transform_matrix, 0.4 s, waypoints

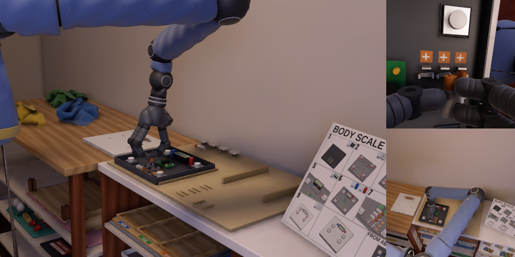R 615 -47 59, -20 0 -98, -98 -1 20, 6, tips 0 -16 159, 15 13 160, -15 13 160. Base. Camera -239 -1405 588, 59 77 -26, 80 -60 2
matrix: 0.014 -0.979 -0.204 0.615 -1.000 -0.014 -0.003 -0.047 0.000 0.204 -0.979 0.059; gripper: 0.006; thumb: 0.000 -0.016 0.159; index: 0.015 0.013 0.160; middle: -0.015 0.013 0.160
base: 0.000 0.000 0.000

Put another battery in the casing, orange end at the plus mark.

matrix: 0.011 -0.979 -0.202 0.615 -1.000 -0.012 0.005 -0.046 -0.008 0.202 -0.979 0.056; gripper: 0.000; thumb: 0.000 -0.011 0.157; index: 0.015 0.009 0.159; middle: -0.015 0.009 0.159
base: 0.000 0.000 0.001
